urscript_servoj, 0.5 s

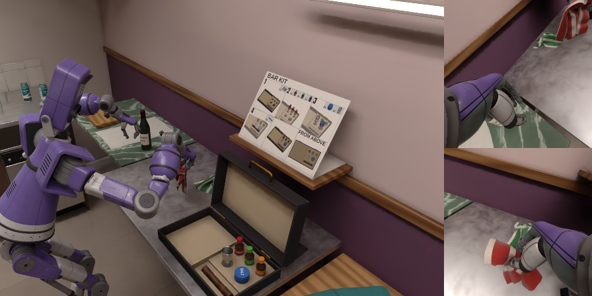R joints 82 47 -34 107 63 -88 49, 552 -186 172, -10 33 -94, 99 -2 -11, 3, tips 16 33 125, 22 52 126, 3 50 125, -12 48 122. L joints 109 76 -76 116 80 -61 17, 499 270 149, 0 0 -100, -91 42 0, 25, tips 15 -27 124, 21 -66 125, 4 -67 125, -12 -67 122. Torso joints 411. Base. Camera -170 -1491 1077, 51 71 -48, 81 -59 0
servoj([1.4396, 0.8286, -0.5912, 1.8672, 1.1070, -1.5393, 0.8557]) # right
rq_move(247) # right
set_thumb([0.016, 0.033, 0.125]) # right
set_index([0.022, 0.052, 0.126]) # right
set_middle([0.003, 0.050, 0.125]) # right
set_ring([-0.012, 0.048, 0.122]) # right
servoj([1.9006, 1.3257, -1.3220, 2.0266, 1.3990, -1.0567, 0.3038]) # left
rq_move(190) # left
set_thumb([0.015, -0.027, 0.124]) # left
set_index([0.021, -0.066, 0.125]) # left
set_middle([0.004, -0.067, 0.125]) # left
set_ring([-0.012, -0.067, 0.122]) # left
set_torso([0.411])
set_base([0.000, 0.000, 0.0000])

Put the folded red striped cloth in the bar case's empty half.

servoj([1.2588, 1.1860, -0.3741, 1.8995, 1.3583, -1.3554, 0.5343]) # right
rq_move(255) # right
set_thumb([0.017, 0.058, 0.116]) # right
set_index([0.020, 0.039, 0.120]) # right
set_middle([0.005, 0.044, 0.122]) # right
set_ring([-0.013, 0.048, 0.122]) # right
servoj([1.9017, 1.3253, -1.3214, 2.0263, 1.3993, -1.0588, 0.3037]) # left
rq_move(191) # left
set_middle([0.004, -0.066, 0.125]) # left
